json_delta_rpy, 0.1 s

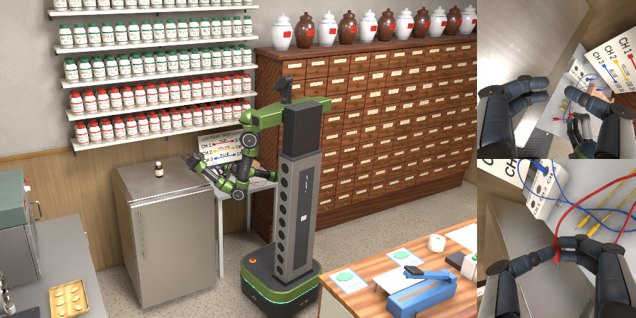R 462 193 107, 73 1 -69, -59 -49 -64, 3, tips 0 -10 126, 12 10 130, -12 11 130. L 496 359 214, 65 -24 -73, 26 -83 50, 21, tips 0 20 130, 12 -18 130, -12 -18 131. Base. Camera -1659 1605 1385, 73 -54 -41, -60 -80 0

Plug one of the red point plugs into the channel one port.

{"right": {"position": {"x": 15.0, "y": 0.0, "z": 2.0}, "rotation": {"roll": -4.5, "pitch": -3.4, "yaw": 1.1}, "grip": 0.00}}
